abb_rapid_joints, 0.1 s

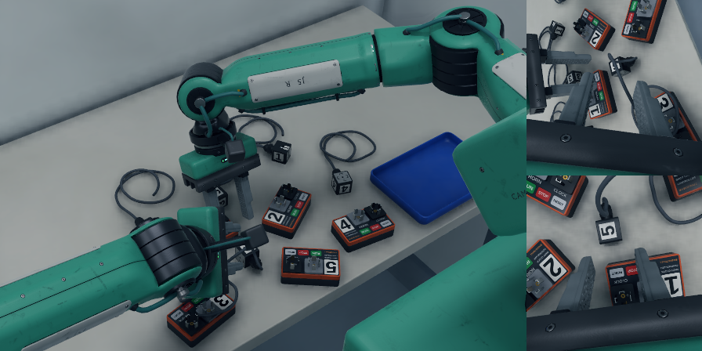R joints 88 16 -103 72 -69 89 -125, 603 -54 67, -38 1 -92, 2 100 0, 41. L joints 91 44 -106 127 -127 32 -30, 501 18 137, 32 -68 -66, -63 36 -69, 41. Torso joints 556. Camera -92 432 959, 57 -45 -69, -59 -81 3
T_ROB_R: MoveAbsJ [87.9,16.3,-102.9,72.2,-69.2,89.0,-125.5], vmax, fine, tool0;
T_ROB_R: g_MoveTo 41.5;
T_ROB_L: MoveAbsJ [90.5,44.1,-106.4,126.6,-126.6,32.3,-29.5], vmax, fine, tool0;
T_ROB_L: g_MoveTo 41.3;
Set_torso [555.9];

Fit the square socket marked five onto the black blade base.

T_ROB_R: MoveAbsJ [88.0,16.0,-103.4,72.4,-70.0,89.2,-126.3], vmax, fine, tool0;
T_ROB_L: MoveAbsJ [90.7,44.0,-106.4,126.7,-126.4,32.4,-29.4], vmax, fine, tool0;
Set_torso [554.8];
